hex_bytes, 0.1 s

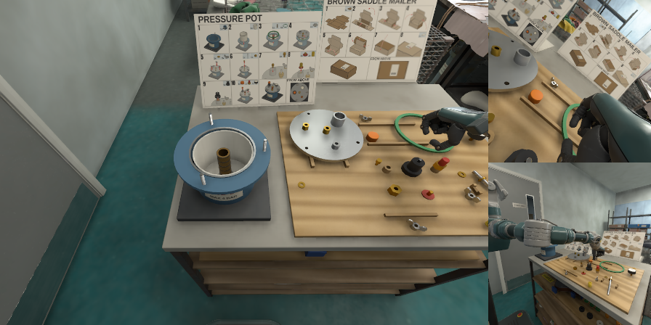R 504 453 437, -6 99 14, -15 -14 98, 9, tips 18 30 107, 18 64 108, 6 44 74, -10 40 66, -22 39 60. Base. Head 0 52. Camera 541, 0 79 62, 100 0 0

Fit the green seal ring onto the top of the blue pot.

6DA80183E7E57FA852E7C800800800800800800800800800800800800800800800800800800800800
